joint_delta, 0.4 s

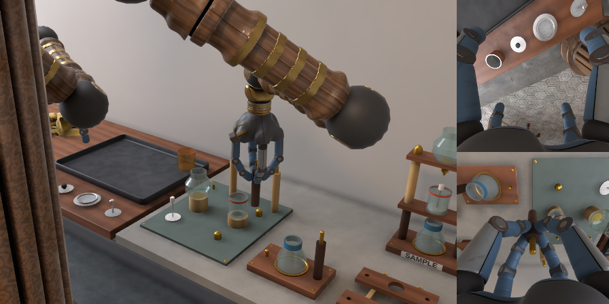R joints 74 58 -106 114 54 -89 16, 547 -320 982, 1 0 -100, 87 49 1, 17, tips 0 -18 178, 17 0 178, 1 19 178, -19 0 178. L joints -54 43 94 112 -44 -103 36, 560 331 995, 0 0 -100, 0 -100 0, 195, tips 0 110 179, 110 0 179, 0 -110 179, -110 0 179. Torso joints 565. Base. Camera -626 -664 1592, 86 31 -41, 35 -94 2

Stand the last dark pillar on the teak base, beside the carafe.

R616505412519468549448485t500523485i468501478m499465475r533500476 L501500499498500501500500 B500500500
